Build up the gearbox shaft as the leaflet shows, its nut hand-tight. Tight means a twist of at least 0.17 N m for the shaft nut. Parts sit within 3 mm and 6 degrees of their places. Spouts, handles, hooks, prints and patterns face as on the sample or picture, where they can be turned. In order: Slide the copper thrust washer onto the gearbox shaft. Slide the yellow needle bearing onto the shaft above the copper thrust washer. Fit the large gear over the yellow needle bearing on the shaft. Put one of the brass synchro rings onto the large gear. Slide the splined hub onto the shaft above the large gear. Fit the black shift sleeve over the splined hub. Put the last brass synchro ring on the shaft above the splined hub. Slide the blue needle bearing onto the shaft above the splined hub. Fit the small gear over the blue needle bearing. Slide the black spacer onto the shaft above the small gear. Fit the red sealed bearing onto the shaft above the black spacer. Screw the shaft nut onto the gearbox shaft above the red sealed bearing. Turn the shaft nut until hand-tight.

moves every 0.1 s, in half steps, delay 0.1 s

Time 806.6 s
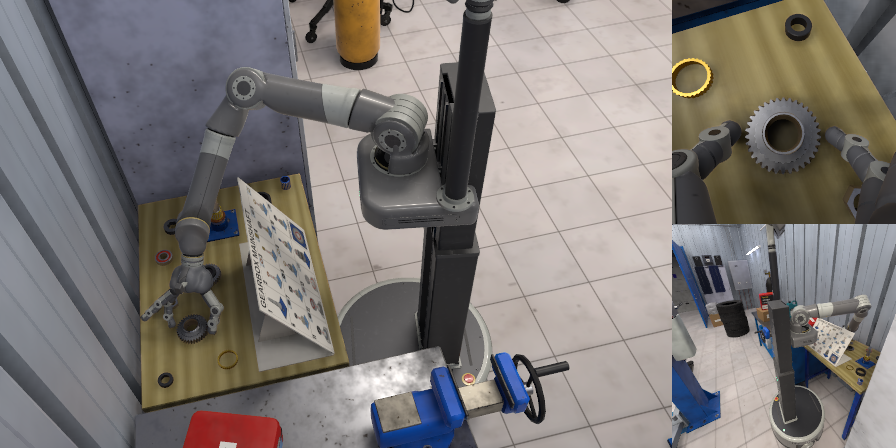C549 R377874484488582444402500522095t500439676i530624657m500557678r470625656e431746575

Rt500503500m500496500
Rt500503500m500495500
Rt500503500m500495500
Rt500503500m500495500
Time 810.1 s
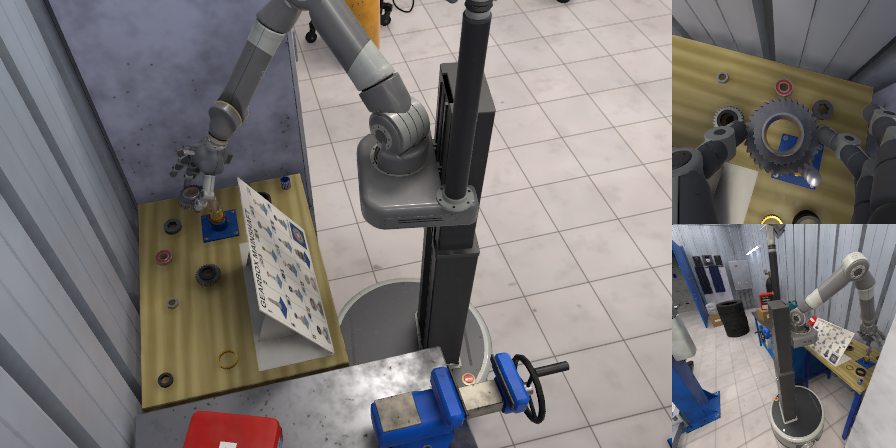C549 R381824567448583480464500593078t500446676i530594676m500548678r470595676e476689597

R536516567499528504500
R527526545500518502500
R515520518500508500500e494506503
R505506503e493500495
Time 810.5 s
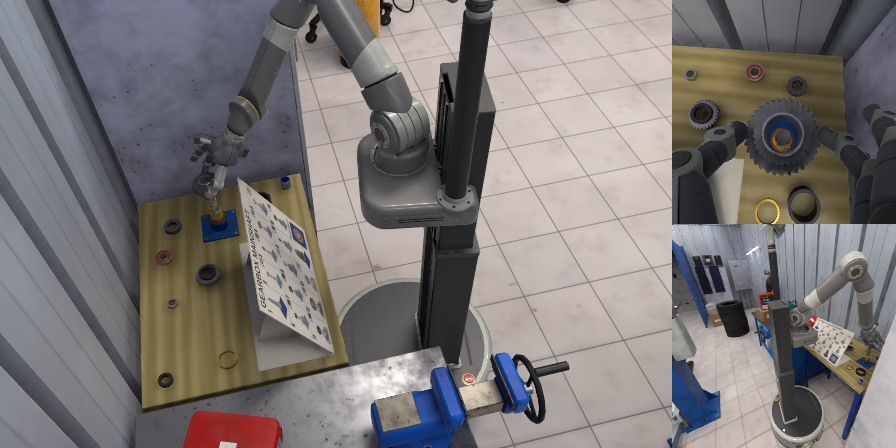C549 R386829578444582487478501598078t500446676i530594676m500548678r470595676e479690601

Re497498494
hold
R500498502
R500516502
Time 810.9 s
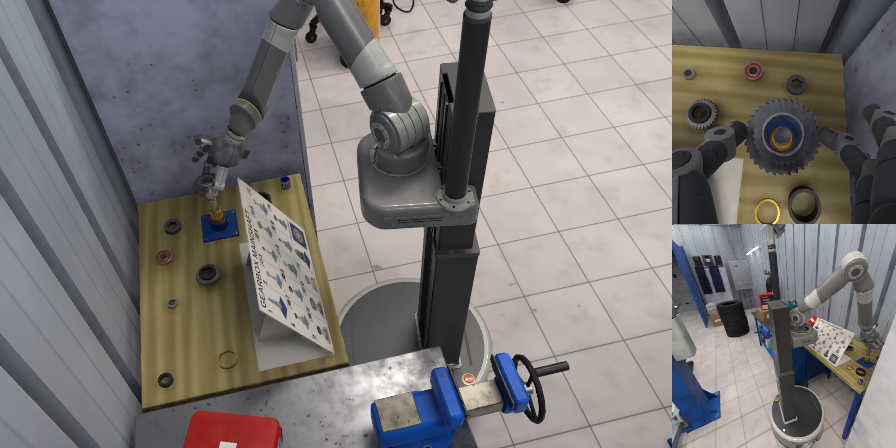C549 R386829578444582487478500598078t500446676i530594676m500548678r470595676e478690600

R500538500
R500554500
R500562500
R502568500
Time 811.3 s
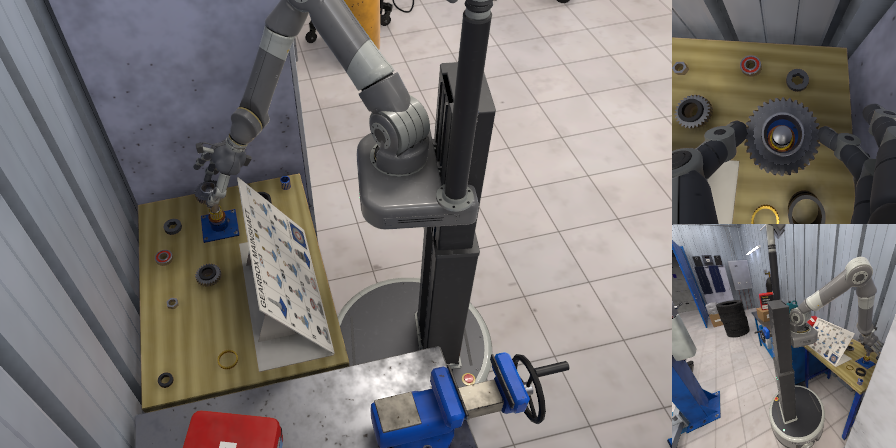C549 R386841579444582487478501598078t500446676i530594676m500548678r470595676e471698604

R502564500
R502552500
R502538500
R502532500
